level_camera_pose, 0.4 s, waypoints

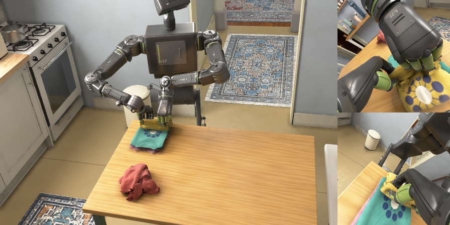R -250 1267 1776, 0 100 0, 28 0 96, 4, tips 20 38 123, 22 59 126, 3 57 125, -13 52 122, -27 52 109. L -143 1267 1751, 0 100 2, 27 -2 96, 5, tips 15 -38 123, 22 -58 126, 5 -58 126, -12 -50 122, -28 -52 109. Base. Camera 1352, -5 56 82, 100 9 0
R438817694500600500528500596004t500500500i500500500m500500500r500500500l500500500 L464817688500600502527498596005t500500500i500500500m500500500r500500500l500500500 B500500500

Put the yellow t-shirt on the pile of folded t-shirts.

R437818693500600500529500596000t498523489i498482493m501492496r500499499l499501500 L464818686500600502528498596000t503475489i498517492m500510495r500501500l500499500
